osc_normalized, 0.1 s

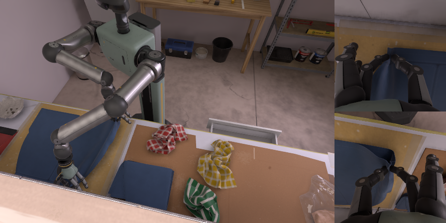R 337 135 932, 7 6 -100, -64 77 0, 0, tips 0 -13 144, 23 85 143, 0 5 147, -23 85 143. L 759 237 896, 37 19 -91, 45 -89 -1, 2, tips 0 11 145, 23 -78 145, 0 -9 147, -23 -78 145. Base. Camera 718 837 1979, -48 -38 -79, -63 78 1

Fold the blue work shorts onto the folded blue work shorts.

[0.017, -0.030, 0.062, -0.004, 0.015, -0.012, 1.00, 0.000, 0.000, 0.000, 0.000, 0.026, -0.008, 0.000, 0.000, 0.000, 0.000, 0.026, -0.008, 0.004, -0.010, 0.026, 0.008, -0.017, 0.000, 1.00, 0.000, 0.000, 0.000, 0.000, 0.000, 0.000, 0.000, 0.006, -0.006, 0.000, 0.000, 0.000, 0.000, 0.000, 0.000]
